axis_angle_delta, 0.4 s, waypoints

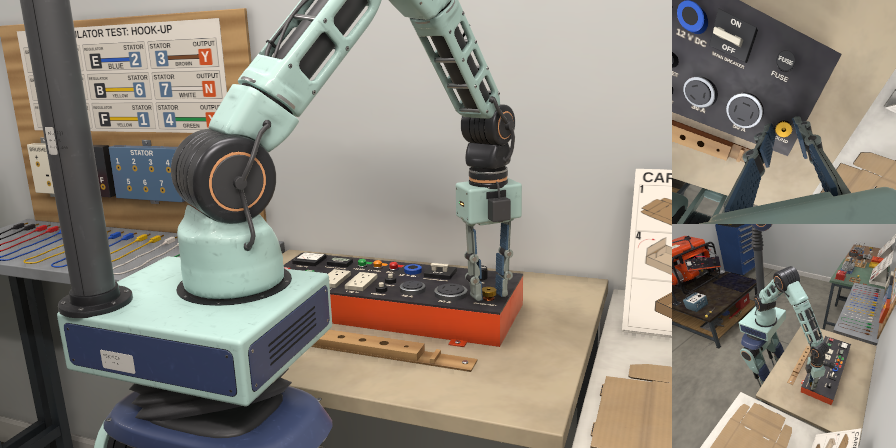R 455 -230 89, 0 0 -100, 63 -77 0, 34. Base. Camera -700 -516 560, 86 43 -28, 43 -90 -6

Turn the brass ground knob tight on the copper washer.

rotation: 0.01 0.00 1.00 52.9
base: 0.0 0.0 0.0
